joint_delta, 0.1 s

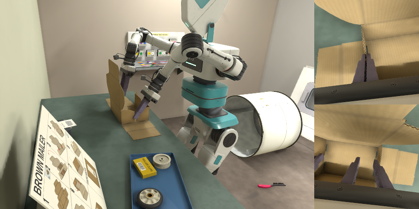R joints 115 40 -112 107 -85 70 -114, 499 -162 112, 25 5 -97, -2 -100 -6, 40. L joints 116 8 -127 114 62 -60 117, 489 27 38, 58 -1 -82, -2 -100 0, 2. Torso joints 348. Base. Camera 883 1075 554, -41 -83 -37, -90 43 4

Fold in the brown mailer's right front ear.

R504517499520500503503500 L494499496496499504498498 B500500500
